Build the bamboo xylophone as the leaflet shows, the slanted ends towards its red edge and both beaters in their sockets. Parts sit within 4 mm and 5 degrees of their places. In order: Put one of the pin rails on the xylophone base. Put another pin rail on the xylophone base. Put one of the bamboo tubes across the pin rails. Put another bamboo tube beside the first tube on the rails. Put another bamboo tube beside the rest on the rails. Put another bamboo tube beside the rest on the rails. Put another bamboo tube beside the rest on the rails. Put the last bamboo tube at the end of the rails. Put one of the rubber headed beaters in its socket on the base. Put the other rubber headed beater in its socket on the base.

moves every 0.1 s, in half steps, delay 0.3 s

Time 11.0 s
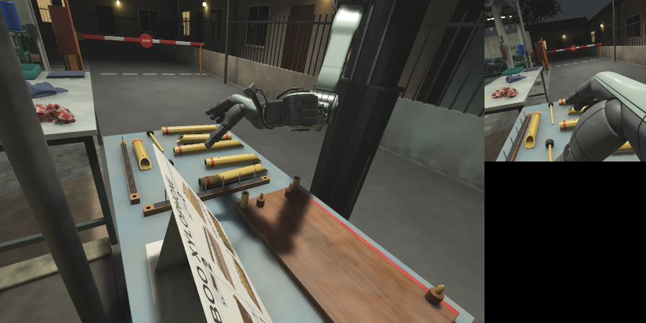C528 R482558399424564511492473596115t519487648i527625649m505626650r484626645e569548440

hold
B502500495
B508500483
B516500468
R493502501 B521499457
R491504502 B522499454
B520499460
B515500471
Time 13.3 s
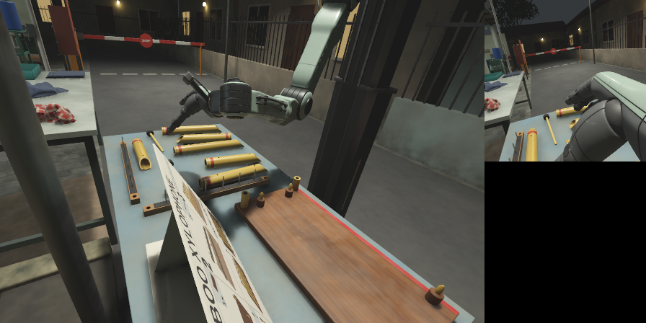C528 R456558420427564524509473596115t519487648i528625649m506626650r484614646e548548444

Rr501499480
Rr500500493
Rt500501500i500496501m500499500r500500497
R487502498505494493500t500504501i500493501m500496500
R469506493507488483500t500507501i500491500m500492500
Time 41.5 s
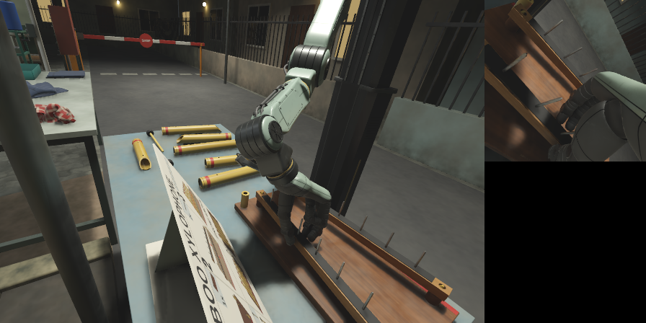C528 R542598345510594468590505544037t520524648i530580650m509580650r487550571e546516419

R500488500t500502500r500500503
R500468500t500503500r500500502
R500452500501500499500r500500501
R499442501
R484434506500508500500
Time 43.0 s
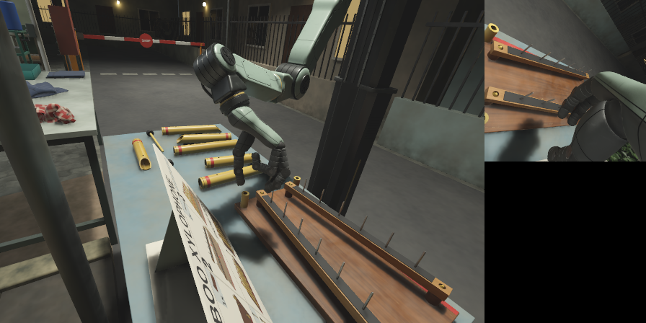C528 R510573360491595470598503480046t520523648i531589650m508588650r487548580e541530441

R409496560495556497500
R411496563493556495500
R411496566492558494500
R411496569492556494500
R411496569492556494500
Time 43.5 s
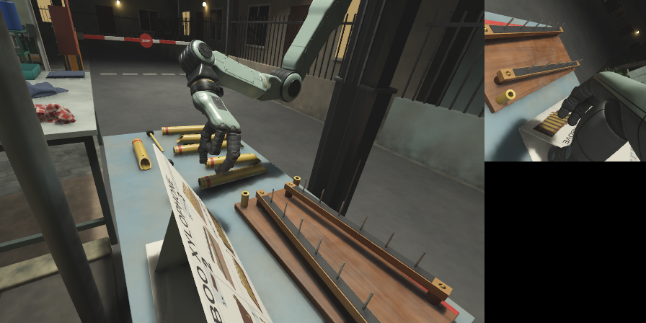C528 R484572376479594474573497431046t520523648i531589650m508588650r487548580e538536456

R412496570490556495500
R414496572490556495500
R415496576490556495500
R415496579490556495500
R416494580492556494500
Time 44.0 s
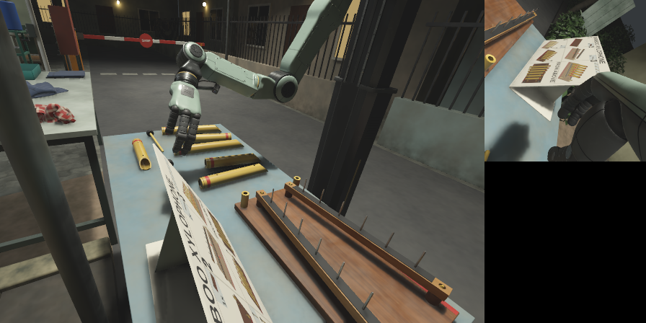C528 R459570396473594479526486405046t520523648i531589650m508588650r487548580e538539468

R419494583493558495500
R420498585493558498500
R421502586493558498500
R423510588496556498500
R426518588496556498500
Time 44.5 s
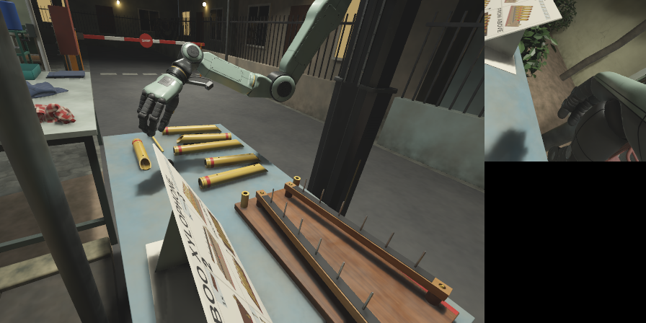C528 R436569419470594486472477407046t520523648i531589650m508588650r487548580e538541477

R430534584497554500500
R436552581499550501500
R448572568500542503500
R462590550500532503500
R477590528501520501500
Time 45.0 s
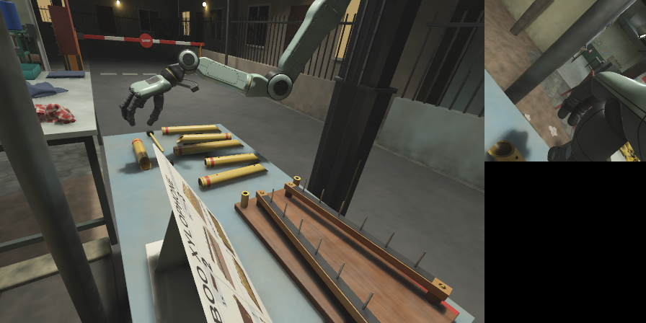C528 R415575443468595497428474436046t520523648i531589650m508588650r487548580e537540481

R491576514
R500548503501502501500
R501520499
R500504497501500501500
hold
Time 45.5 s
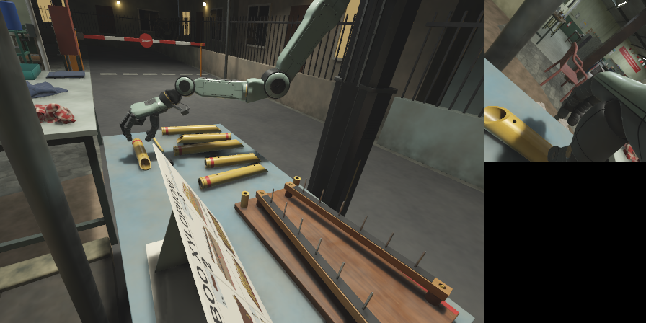C528 R408596454468595503416473452046t520523648i531589650m508588650r487548580e534539482

hold
hold
R501522499
R501542499
R501546499
R500540500
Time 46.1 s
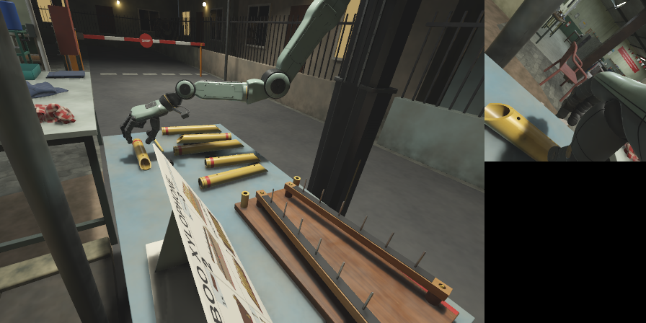C528 R408597454467594503416472453046t520523648i531589650m508588650r487548580e534539482

R500532500
R500522500
R500512500
hold
hold
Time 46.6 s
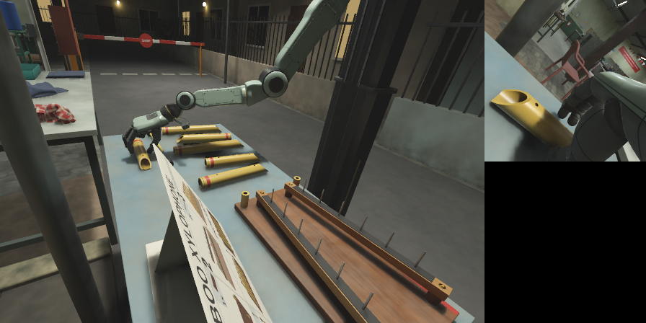C528 R408608454467594503416473453046t520523648i531589650m508588650r487548580e532538481

hold
Rt500503500i500496500m500497500
Rt500504500i500494500m500495500
Rt500504500i500494500
Rt500504500i500494500m500495500
Rt500499500i500499500m500495500
Rt500503499i499497499m500499499
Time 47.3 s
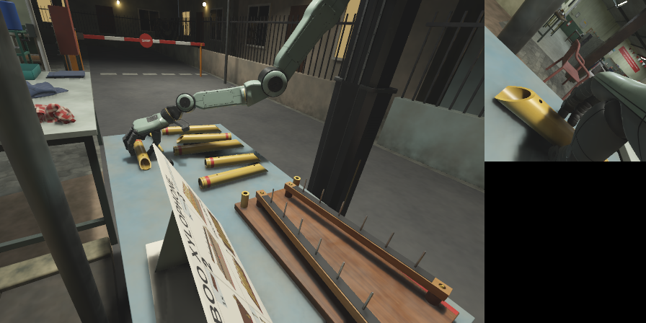C528 R408610454467594503416472453041t520526648i531585650m508586650r487548580e531538481

Rt501512498i499494498m500497498r500500498
Rt501520496i499491498m500494498r500500496
Rt502522495i499490497m500492497
Ri499489497m500491497r500500496
Rr500500497
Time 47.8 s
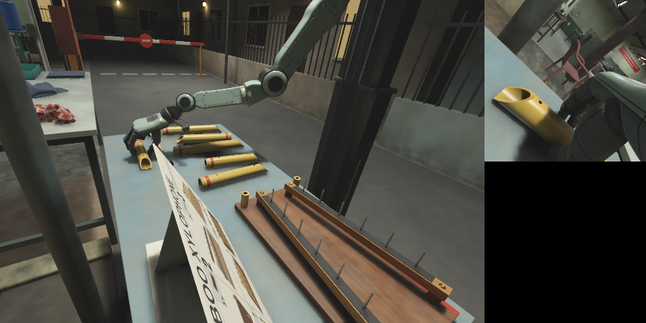C528 R408610454467594503416472453037t520526648i531582650m508582649r487548579e531538481

Rr500500497
Ri498489498r500501497
R501488499
R501466499r500501497
R513448499500498500500
